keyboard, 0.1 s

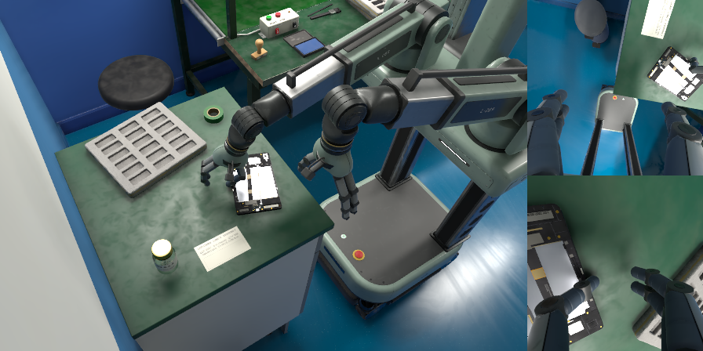R -105 968 696, -34 94 -1, -94 -34 -2, 43, tips 0 -31 146, 12 30 147, -12 30 147. L 148 770 536, 0 100 0, -63 0 77, 126, tips 0 75 145, 12 -74 147, -12 -74 147. Camera 997, 2 80 59, 100 -2 0

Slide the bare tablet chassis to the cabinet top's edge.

R> d10 w2
